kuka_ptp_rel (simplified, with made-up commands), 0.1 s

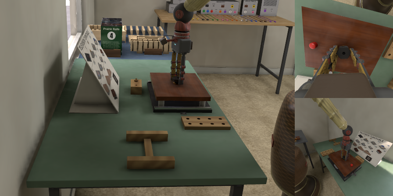R joints 14 21 28 86 0 45 131, 611 -144 94, -1 0 -100, -57 82 0, 44. Torso joints 184. Base. Camera 381 1252 577, 23 -89 -38, -96 -27 4

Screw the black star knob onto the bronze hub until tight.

PTP_REL {A1 -0.01, A2 -0.07, A3 0.04, A4 0.07, A5 0.04, A6 -0.11, A7 0.28}
GRIP(36.6)
